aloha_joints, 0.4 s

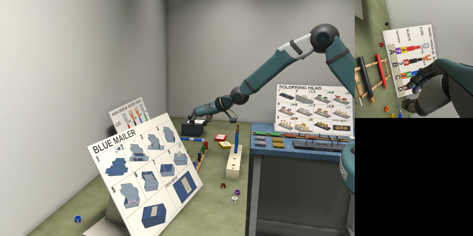R joints 3 29 105 -14 -41, 720 -50 983, 44 -42 -80, 85 47 22, 22, tips 15 29 125, 24 65 125, 6 66 126. Torso joints 592. Base. Camera 274 1157 1339, 40 -88 -25, -91 -41 0
[0.061, 0.510, 1.835, -0.248, -0.707, 0.23, 0.015, 0.029, 0.125, 0.024, 0.065, 0.125, 0.006, 0.066, 0.126, 0.592, 0.000, 0.000, 0.000]

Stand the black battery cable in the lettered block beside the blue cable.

[0.053, 0.698, 1.497, 0.068, -0.453, 0.23, 0.015, 0.028, 0.125, 0.024, 0.065, 0.125, 0.006, 0.066, 0.125, 0.591, 0.000, 0.000, 0.000]
